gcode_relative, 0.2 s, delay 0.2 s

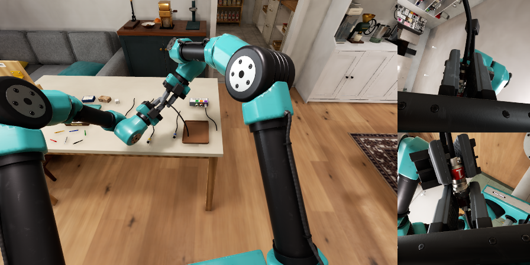R 667 14 270, -29 66 -70, -10 -74 -66, 18. L 703 32 248, 62 -74 27, 24 50 83, 14. Camera 50 -14 703, 69 -12 -71, -17 -99 0

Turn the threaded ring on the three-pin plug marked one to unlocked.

T1 G91 G1 X-0.5 Y-0.4 Z-1.1 A-18.8 B-3.7 C9.2 S15.4
T2 G91 G1 X0.0 Y0.0 Z0.0 A0.0 B0.0 C0.0 S0.3
